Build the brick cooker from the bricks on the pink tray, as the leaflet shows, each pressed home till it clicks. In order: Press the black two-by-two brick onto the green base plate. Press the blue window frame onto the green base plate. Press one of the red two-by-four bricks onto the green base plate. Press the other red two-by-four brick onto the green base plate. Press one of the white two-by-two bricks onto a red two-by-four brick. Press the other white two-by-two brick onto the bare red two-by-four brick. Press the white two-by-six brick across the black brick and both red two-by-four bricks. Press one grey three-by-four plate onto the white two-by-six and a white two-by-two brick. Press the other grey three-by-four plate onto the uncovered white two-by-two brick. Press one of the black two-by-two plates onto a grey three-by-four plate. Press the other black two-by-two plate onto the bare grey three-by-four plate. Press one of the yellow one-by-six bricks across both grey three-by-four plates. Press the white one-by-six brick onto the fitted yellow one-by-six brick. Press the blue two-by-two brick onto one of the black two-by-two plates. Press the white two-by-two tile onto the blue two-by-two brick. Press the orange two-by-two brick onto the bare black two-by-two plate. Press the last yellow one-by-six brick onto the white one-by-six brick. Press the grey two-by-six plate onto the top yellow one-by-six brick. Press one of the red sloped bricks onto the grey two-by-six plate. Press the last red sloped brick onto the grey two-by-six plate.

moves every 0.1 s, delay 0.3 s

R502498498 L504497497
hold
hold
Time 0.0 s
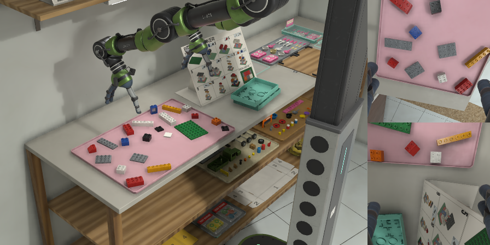C532 R514765785500600500417500555126t500425646i512574647m488574647e562679742 L438757687500600500584500445126t500575645i512426647m488426647e486660653

hold
L503498497
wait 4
R501499499500499501500 L503498498500499501500t500499500i500501500m500501500
R499499502501496503500 L499501497501496503500t500491500i500509500m500509500e504511495
R495499507502492507500 L494506497502492506500t500488500i500512500m500512500e506518491
R491498514504483514500 L486514494504482511500t500489500i500511500m500511500
R488495520505473519500 L479521491505473515500t500489500i500511500m500511500
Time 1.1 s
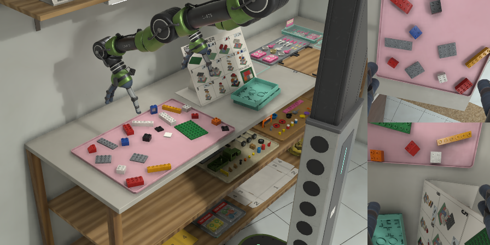C532 R514765785500600500416500555126t500425646i512574647m488574647e562679742 L438757687500600500584500445126t500575645i512426647m488426647e487660652

R492489522507464521500 L477524486506463518500t500489500i500511500m500511500
R498483521508458520500 L478524481506457518500t500489500i500511500m500511500
R510477516509454516500 L484522475506453515500t500489500i500511500m500511500
R522472510509452511500 L491519471506451512500t500489498i500511497m500511497
R534469503509453505500 L500516468507450508500t500489494i500511493m500511493
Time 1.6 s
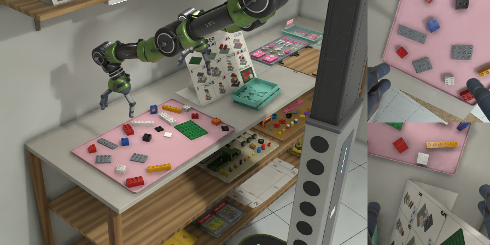C532 R509764791482598502407483533126t500425646i512574647m488574647e567685739 L431763686485599502594515468098t500558646i512443647m488443647e491671646

R543467498509455500500 L509513466507450504500t500488489i500512488m500512488
R551466493509458496500 L519510465508450500500t500488485i500512486m500512486
R556465490509461493500 L526507465508451497500t500489489i500511490m500511490
R560464488508464490500 L534503467509452494500t500489494i500511495m500511495
R562464486508467488500 L539499469510453492500t500490498i500510499m500510499
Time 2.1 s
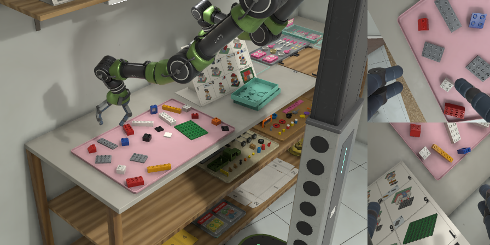C532 R517754795468595496410468471126t500425646i512574647m488574647e581697731 L427771675471595494590530532063t500541641i512461641m488461641e502689633

R563463485507470486500 L543495473511454490500t500489499i500511499m500511499
R563464485507473486500 L545491476512456489500t500495498i500503499m500503499
R558466486507477486500 L543488482512460489500t500497500i500503500m500503500
R550471488506480487500 L539487487511466489500t500497499i500502499m500502499
R538477491505486490500 L530489492509475491500t500492497i500506498m500506498
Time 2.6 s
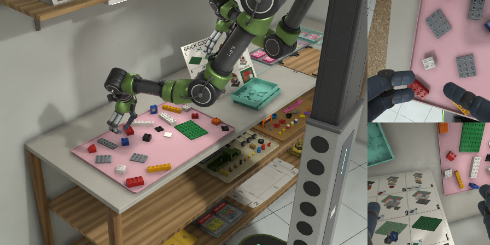C532 R539740791482598494432483429126t500425646i512574647m488574647e594706720 L440772663483598491553517583030t500524630i512477631m488477631e519703619

R526484494503490493500 L521491495506483494500t500499500i500501500m500501500
R515491496 L512495497504491496500t500495498i500504499m500504499
Lt500502502i500499501m500499501
R503498499
R501499499500500499500
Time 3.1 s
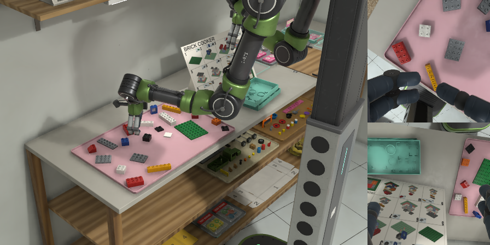C532 R558730787498600500451499413126t500425646i512574647m488574647e602709712 L454768658499600500514500599017t500517627i512483629m488483629e534708611

hold
R501499499
L501499500
hold
L501499500
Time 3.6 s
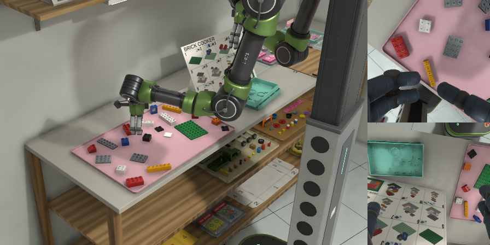C532 R560729787500600500453500412126t500425646i512574647m488574647e603709711 L455768658500600502510498599019t500518629i512482630m488482630e535709611

R501499499
L501499499
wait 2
B503497497
B510488489
L501499501 B520476478
R501502505 B529465468
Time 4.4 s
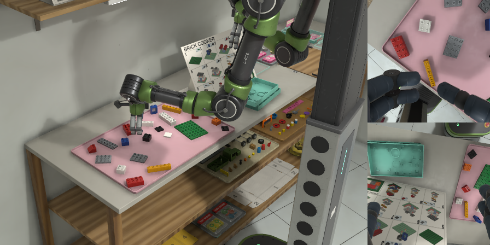C532 R560729786500600500453500412126t500425646i512574647m488574647e603709711 L456767658500600502510498599020t500519629i512482630m488482630e535709611

B534458463
B534457463
B530463467
B522474476
B511487487
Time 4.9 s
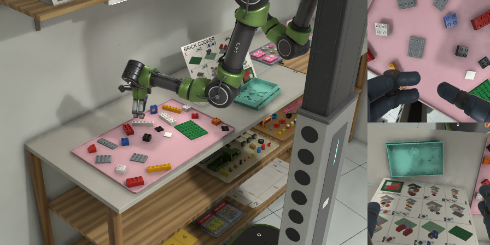C532 R573729810500600500444500417126t500425646i512574647m488574647e607709728 L456767692501600502520498598020t500519629i512482630m488482630e532709634

hold
L499499491
hold
hold
hold
